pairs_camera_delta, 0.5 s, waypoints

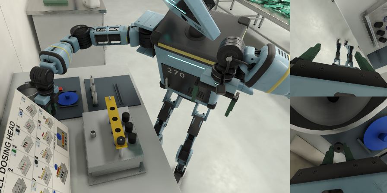R -445 72 1031, -9 76 64, 27 -60 75, 30. L 224 30 745, -8 75 66, -85 -39 34, 110. Base. Camera 1612, 8 -75 -65

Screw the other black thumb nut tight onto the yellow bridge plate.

R: position x=+58 y=-74 z=-69 rotation rx=+1.3 ry=-8.8 rz=-7.4 grip=-9 | L: position x=+0 y=+0 z=+0 | base forward=+0 left=+0 turn_left=+0.0
